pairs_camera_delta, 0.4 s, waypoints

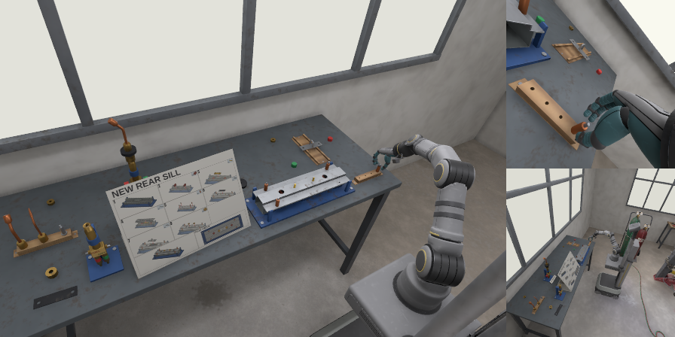R 561 -15 1412, -6 74 67, -47 -62 63, 27, tips 12 19 105, 20 59 106, 6 59 105. Base. Camera 960, 7 -74 -67

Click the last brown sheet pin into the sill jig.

position x=+0 y=+6 z=+6 rotation rx=+0.0 ry=+0.0 rz=+0.0 grip=+1 thumb thumb_x=+0 thumb_y=+0 thumb_z=+0 index index_x=+0 index_y=+0 index_z=+0 middle middle_x=+0 middle_y=+0 middle_z=+0 | base forward=+0 left=+0 turn_left=+0.0
